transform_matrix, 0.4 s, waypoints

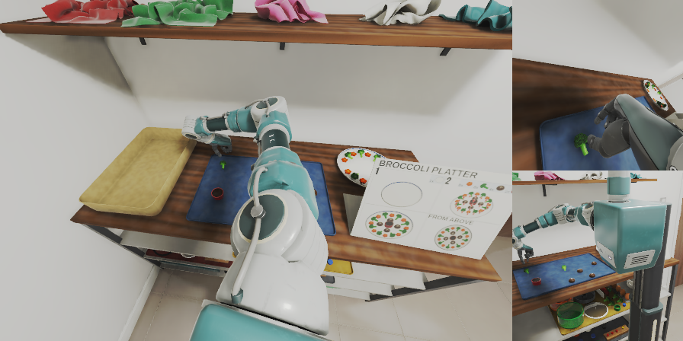R 375 -642 79, 0 0 -100, -63 -77 0, 12, tips 15 28 124, 15 66 125, 6 44 74, -10 40 66, -21 39 60. Base. Head -76 48. Camera 71 -83 641, 16 -65 -75, -97 -24 0
matrix: 0.773 -0.634 0.000 0.375 -0.634 -0.773 -0.002 -0.642 0.001 0.002 -1.000 0.079; gripper: 0.012; thumb: 0.015 0.028 0.124; index: 0.015 0.066 0.125; middle: 0.006 0.044 0.074; ring: -0.010 0.040 0.066; little: -0.021 0.039 0.060
base: 0.000 0.000 0.000
head: -1.325 0.837

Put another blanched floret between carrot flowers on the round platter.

matrix: 0.382 -0.924 -0.001 0.387 -0.924 -0.382 -0.002 -0.617 0.002 0.002 -1.000 0.066; index: 0.015 0.065 0.125; middle: 0.006 0.043 0.074
